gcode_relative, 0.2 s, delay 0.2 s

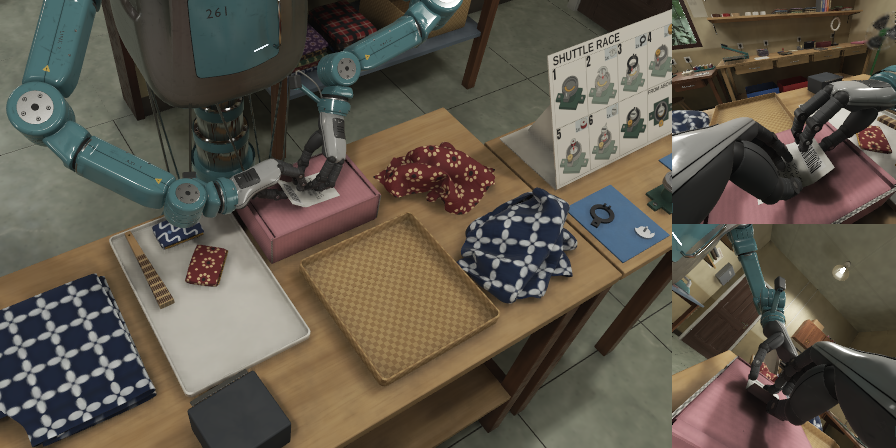R 460 -58 103, 1 68 -73, 11 72 68, 19, tips 15 30 125, 21 63 125, 4 63 125. L 444 -10 93, -6 -55 -83, -100 1 7, 22, tips 15 -27 124, 21 -66 125, 5 -63 123. Base. Camera 1192 -489 1012, -51 39 -76, 53 84 7

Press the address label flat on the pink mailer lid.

T1 G91 G1 X0.6 Y-6.9 Z1.7 A0.0 B0.0 C0.0 S16.0
T2 G91 G1 X-0.1 Y0.3 Z-0.1 A0.0 B0.0 C0.0 S26.0
T2 M100 (middle) -1.0 -1.0 0.9
